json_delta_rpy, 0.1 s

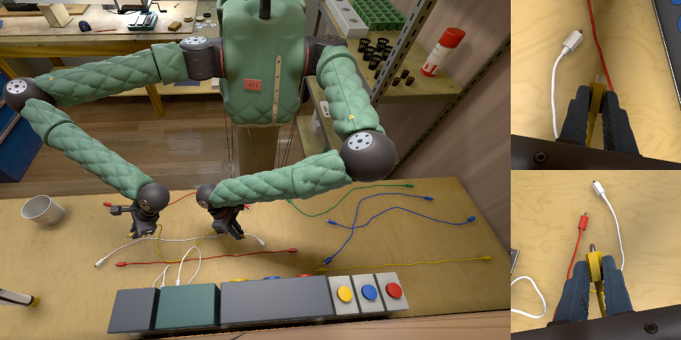R 631 -477 1128, 20 -55 -81, -90 -43 8, 15. L 625 -123 1045, 38 45 -81, 89 -41 19, 15. Base. Camera 928 -90 1909, -57 4 -82, 5 100 2

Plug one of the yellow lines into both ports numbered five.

{"right": {"position": {"x": 8.3, "y": 17.0, "z": -0.1}, "rotation": {"roll": 0.0, "pitch": 0.2, "yaw": 4.1}, "grip": 0.00}, "left": {"position": {"x": 7.6, "y": -1.5, "z": -0.3}, "rotation": {"roll": -0.4, "pitch": -0.5, "yaw": -3.9}, "grip": 0.00}}
